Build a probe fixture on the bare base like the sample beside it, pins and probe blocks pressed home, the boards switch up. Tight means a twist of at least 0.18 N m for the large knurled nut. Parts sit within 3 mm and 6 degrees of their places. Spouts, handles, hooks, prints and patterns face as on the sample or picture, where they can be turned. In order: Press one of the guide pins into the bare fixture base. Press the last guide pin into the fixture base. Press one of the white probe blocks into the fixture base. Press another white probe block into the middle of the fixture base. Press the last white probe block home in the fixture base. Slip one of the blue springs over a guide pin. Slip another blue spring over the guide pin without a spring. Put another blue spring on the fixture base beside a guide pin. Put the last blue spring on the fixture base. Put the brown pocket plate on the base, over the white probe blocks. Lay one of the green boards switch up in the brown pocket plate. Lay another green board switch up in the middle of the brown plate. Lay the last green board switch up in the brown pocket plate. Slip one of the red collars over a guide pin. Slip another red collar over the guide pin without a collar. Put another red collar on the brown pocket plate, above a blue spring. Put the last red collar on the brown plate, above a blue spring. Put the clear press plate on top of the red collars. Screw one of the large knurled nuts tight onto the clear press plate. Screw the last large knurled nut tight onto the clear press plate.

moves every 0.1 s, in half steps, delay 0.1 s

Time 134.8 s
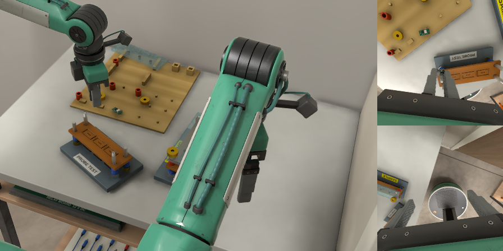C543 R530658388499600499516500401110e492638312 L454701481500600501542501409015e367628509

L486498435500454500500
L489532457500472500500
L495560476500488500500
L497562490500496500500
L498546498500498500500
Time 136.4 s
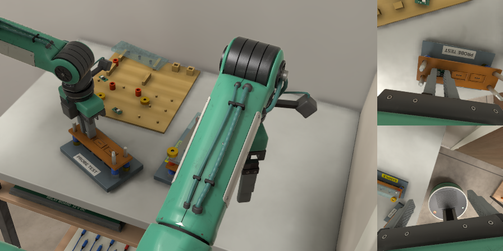C543 R529658388499600499516500401110e492638312 L451714467505600505572500430015e361643494

hold
L498494498
L498486498
L500486498
hold
hold
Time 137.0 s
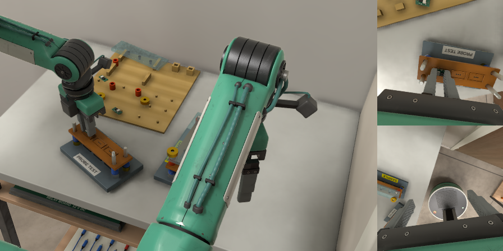C543 R530658389499600499516499401110e492638312 L451712467505600505572500430015e361643494

hold
L498502498500498500500
L498506498
L498508498
L498506498
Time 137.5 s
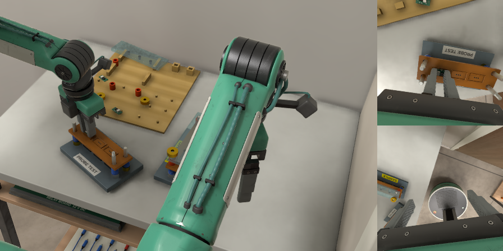C543 R530658389499600499516500401110e492638312 L451713467505600505572500431015e361643494

L498504498
L498504498
hold
hold
L498494498
L498486498
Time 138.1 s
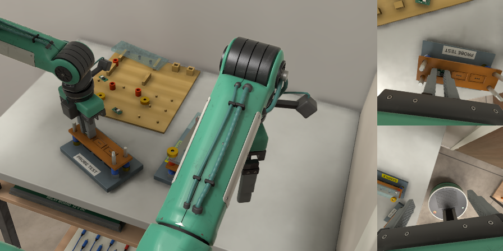C543 R529658388499600499516500401110e492638312 L451714467505600505572500431015e361644493

L500486498
hold
L498496498
hold
hold
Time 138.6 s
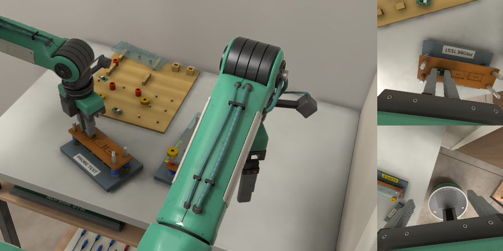C543 R530658388499600499516500401110e492638312 L451712467505600505572500431015e361643494

L498502498
L498506498500502500500
L498508496
L498506498
L498504498
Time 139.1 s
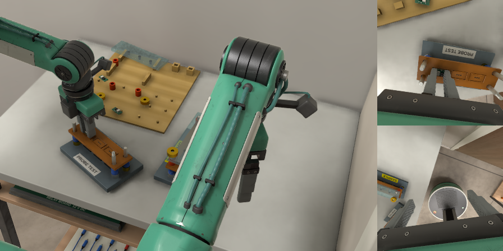C543 R530658389499600499516500401110e492638312 L451714467505600504572500430015e361643494

L500504498
hold
L498504498
hold
hold
L498498498496500502500
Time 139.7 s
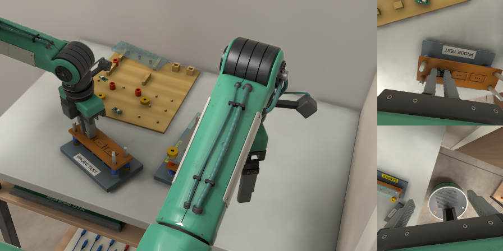C543 R530658388499600499516500401110e492638312 L451714467505600504572500430015e361643494

L498494498494498506500
L500496498492498506500
L500498496492500506500
L498502496
L498504498
